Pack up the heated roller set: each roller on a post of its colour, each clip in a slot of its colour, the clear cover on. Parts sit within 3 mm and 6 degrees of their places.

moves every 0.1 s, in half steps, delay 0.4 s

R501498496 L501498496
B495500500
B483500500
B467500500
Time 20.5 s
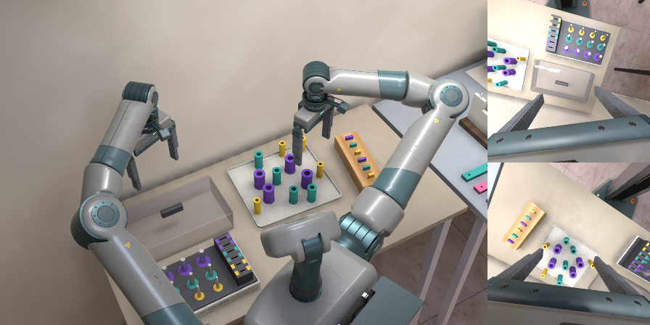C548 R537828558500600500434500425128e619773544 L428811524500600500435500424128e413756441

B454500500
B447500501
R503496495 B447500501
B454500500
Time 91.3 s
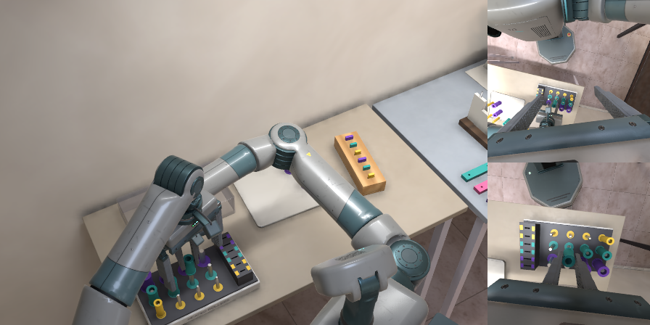C548 R448856479500600500409500458028e516795529 L463770423500600500435500424128e428734353

R504536499499500502500
R502518501499500502515
hold
hold
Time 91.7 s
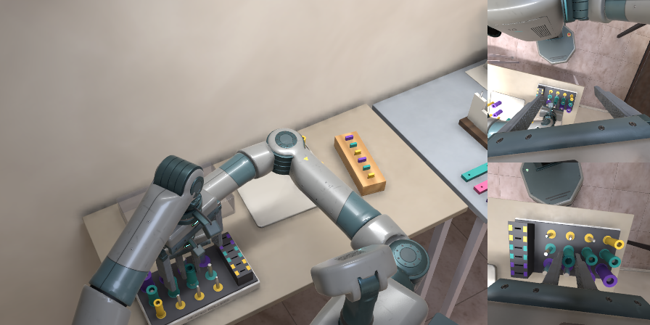C548 R448868479501600500409501458028e515801530 L463770423500600500435500424128e428734353

hold
hold
hold
R502498499
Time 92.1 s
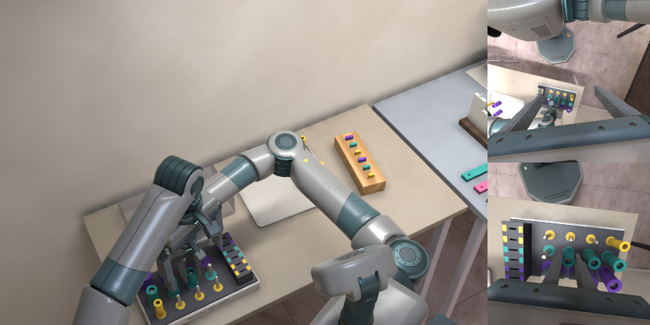C548 R448870479500600500409500458028e516802530 L463770423500600500435500424128e428734353

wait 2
R502456499
R505418505
R518408536500502500500
R531430570500506500500
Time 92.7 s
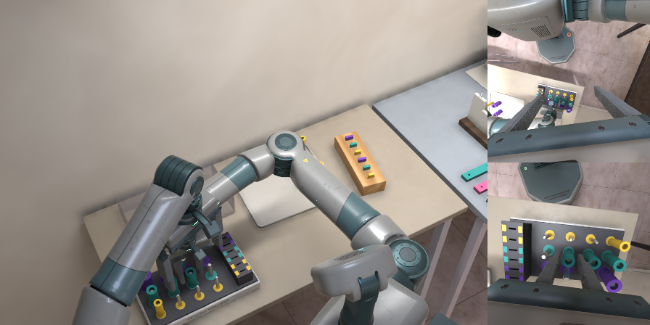C548 R448870479500600500409500458043e516802530 L463770423500600500435500424128e428734353

R546462601500508500500
R552484617500508500500
R554498624500508500500
R554502624501508498500
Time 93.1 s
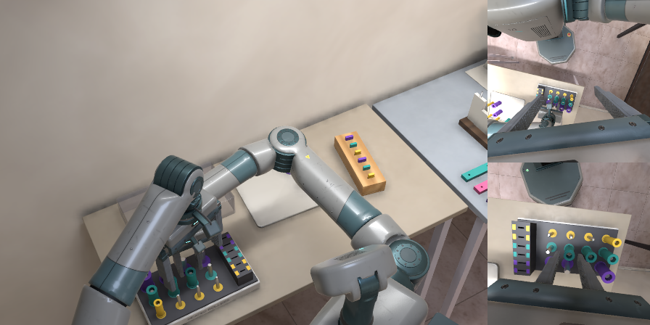C548 R449859482500600500409500458043e520795532 L463770423500600500435500424128e428734353

R554504624501508498500e583506538
R555504622502508499500
R554504624502508501500
R554506624502508501500
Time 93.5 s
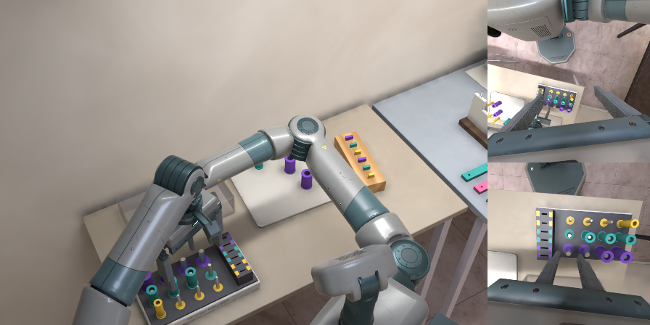C548 R457856502500600499407499463043e535797541 L463770424500600500435500424128e428734353

R554506624500510500500
R552506623500510500500
R552504623502508501500
R553504621502508501500
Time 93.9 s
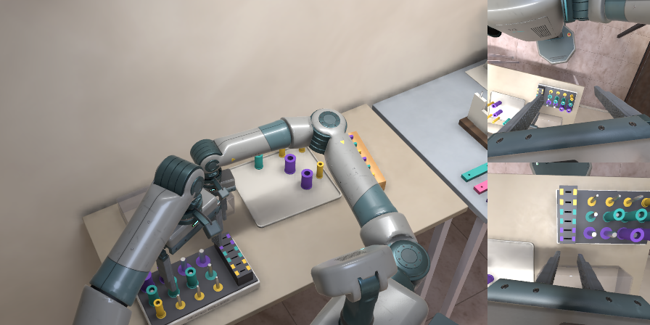C548 R466857524500600500406500467043e550798547 L463770423500600500435500424128e428735353

R553504621502508499500
R553504621502508499500e542506507
R552506623502508501500e536502505
R552506623502508501500
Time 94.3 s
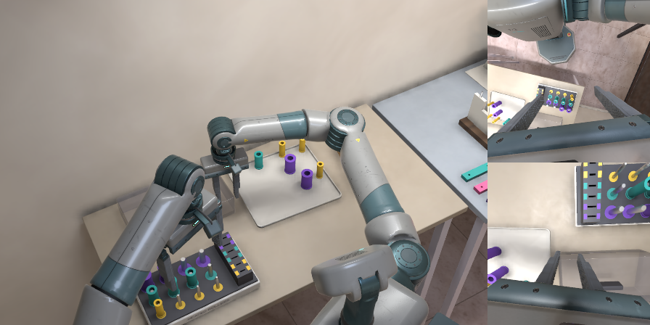C548 R475859545500600499404499472043e561801550 L463770424500600500435500424128e428735353

R552506623502510501500
R553508621502508499500
R551514615502508499500
R545520603502508501500
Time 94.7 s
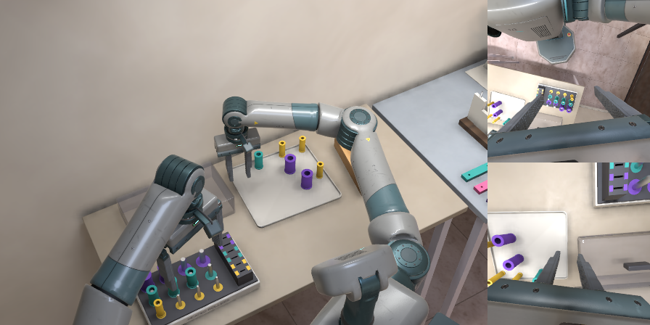C548 R484860567500600499403500477043e568801551 L463770424500600500435500424128e428734353

R536528582
R526532559502506501500
R514532533
R507526514
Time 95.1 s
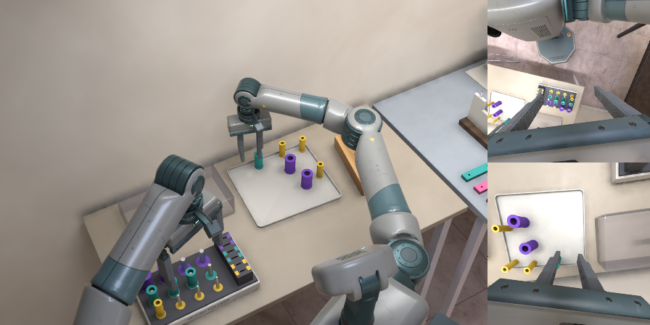C548 R493862587500600499402500482043e570803552 L463770424500600500435500424128e428734353

R501516502
hold
hold
hold
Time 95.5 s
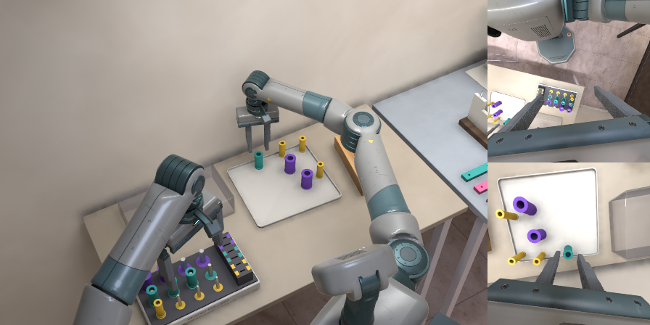C548 R498868598500600499401500485043e569806552 L463770424500600500435500424128e428734353

hold
hold
R499496496
R498496493
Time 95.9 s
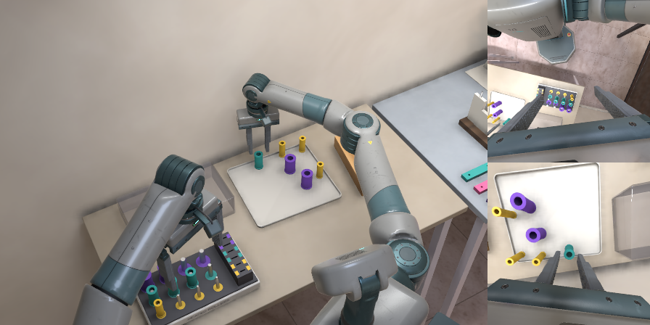C548 R498869598500600500401500485043e569806552 L463770424500600500435500424128e428734353

hold
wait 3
R501520496
R499540496
R501552496
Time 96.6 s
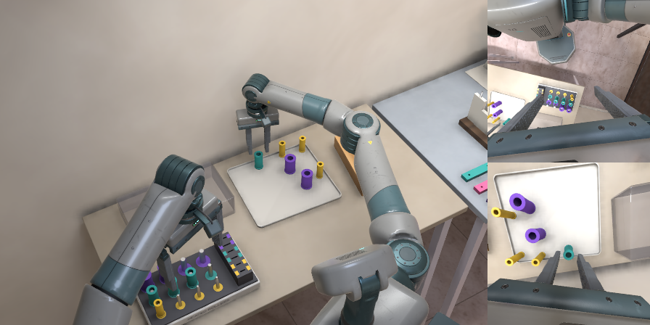C548 R497869598500600500401500485043e569806552 L463770424500600500435500424128e428734353

R501546498
R501530498
R501516498
hold
hold
